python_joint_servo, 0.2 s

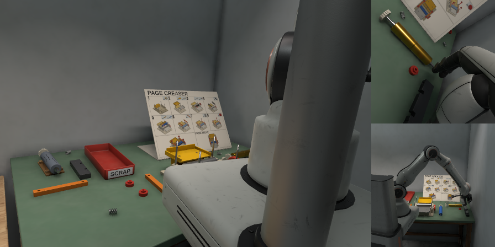R joints 58 39 104 63 37 -148, 483 -469 53, 6 -25 -97, 98 22 1, 136, tips 21 -16 175, 34 148 177, 9 149 178, -14 57 94, -30 55 84. Torso joints 569. Base. Camera -175 330 335, 87 -45 -20, -44 -89 8
arm.servo_j([1.017, 0.674, 1.810, 1.105, 0.649, -2.580])
arm.gripper.move(0.136)
arm.move_thumb(0.021, -0.016, 0.175)
arm.move_index(0.034, 0.148, 0.177)
arm.move_middle(0.009, 0.149, 0.178)
arm.move_ring(-0.014, 0.057, 0.094)
arm.move_little(-0.030, 0.055, 0.084)
torso.move(0.569)
base.move(0.000, 0.000, 0.000)

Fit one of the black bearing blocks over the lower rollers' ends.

arm.servo_j([1.020, 0.685, 1.806, 1.115, 0.649, -2.595])
arm.move_thumb(0.021, -0.016, 0.176)
arm.move_middle(0.009, 0.150, 0.178)
arm.move_ring(-0.014, 0.058, 0.093)
arm.move_little(-0.030, 0.056, 0.084)
